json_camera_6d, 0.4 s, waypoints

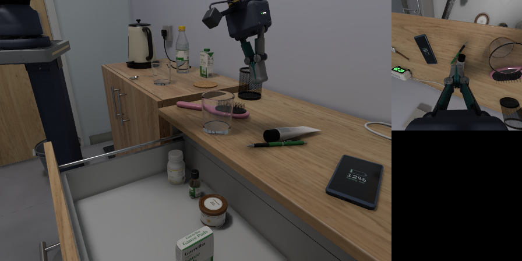R 128 -111 510, 25 94 22, -62 -2 79, 0. Camera 1069, 0 -91 -42
{"arm": {"position": [0.128, -0.111, 0.510], "rotation": [-0.748, 0.328, -0.577, -0.616, -0.022, 0.787], "gripper": 0.000}}

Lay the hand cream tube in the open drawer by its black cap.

{"arm": {"position": [0.159, -0.036, 0.562], "rotation": [-0.875, 0.235, -0.423, -0.456, -0.106, 0.884], "gripper": 0.039}}
